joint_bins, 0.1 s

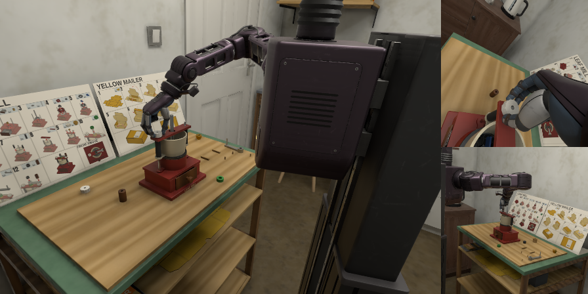R joints 112 69 -124 127 76 -39 19, 427 -178 217, 0 0 -100, 73 68 0, 19, tips 11 22 105, 20 53 105, 5 54 106, -8 34 48, -18 34 44. Torso joints 721. Base. Camera 103 488 523, 17 -88 -43, -98 -22 5

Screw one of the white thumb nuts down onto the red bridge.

122 123 134 137 103 103 182 15 129 127 127 128 128 128 128 128 128 127 129 127 128 129 127 128 128 128 128
